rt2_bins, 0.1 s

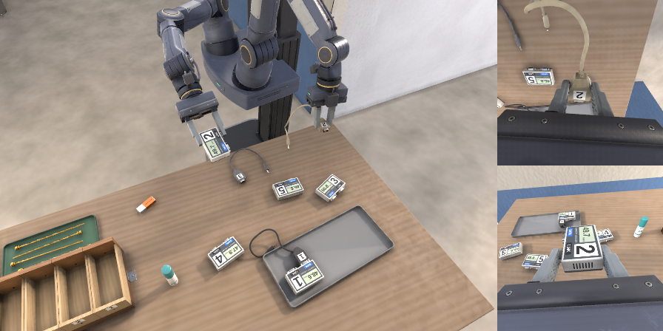R 390 512 1038, 0 89 -46, 100 0 -1, 61. L 37 573 981, 9 21 -97, -96 26 -3, 32. Camera 577 1083 1665, -29 -54 -79, -88 48 0

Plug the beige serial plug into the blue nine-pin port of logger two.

0 128 128 128 128 128 128 136 138 128 132 126 127 113 252
